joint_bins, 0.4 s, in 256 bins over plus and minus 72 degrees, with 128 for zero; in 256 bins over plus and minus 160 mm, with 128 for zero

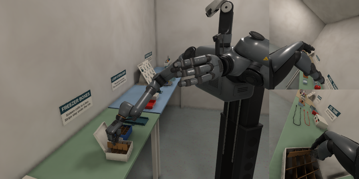R joints 34 43 -58 85 31 -33 36, 643 -142 99, 9 7 -99, 91 41 11, 0, tips 17 40 122, 24 51 124, 6 45 64, -14 43 56. L joints -33 75 64 141 -143 58 -49, 485 351 634, 94 -31 -17, -34 -91 -24, 96, tips 17 13 122, 29 -106 123, 6 -107 125, -18 -107 121. Torso joints 781. Camera 711 795 757, -21 -92 -33, -97 25 -7

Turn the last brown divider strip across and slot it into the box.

127 126 128 126 127 129 128 0 128 128 128 128 128 128 128 128 128 128 128 128 128 128 128 128 128 128 128 255 128 128 128 128 128 128 128 128 128 128 128 128 128
